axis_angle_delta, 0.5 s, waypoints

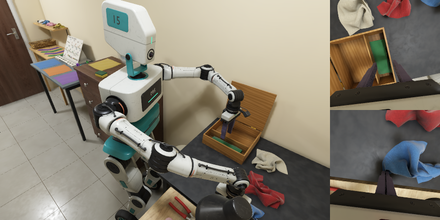R 615 -210 20, 0 0 -100, 95 -30 0, 2. L 524 185 138, 0 0 -100, -38 -92 1, 60. Base. Camera 543 -703 883, -35 74 -58, 91 42 0

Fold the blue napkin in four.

right position: -1.8 0.9 0.8; rotation: -0.03 0.30 0.95 0.5; gripper: 0.0
left position: -0.1 -1.5 0.0; rotation: 0.02 -0.03 -1.00 12.1
base: 0.0 0.0 0.0
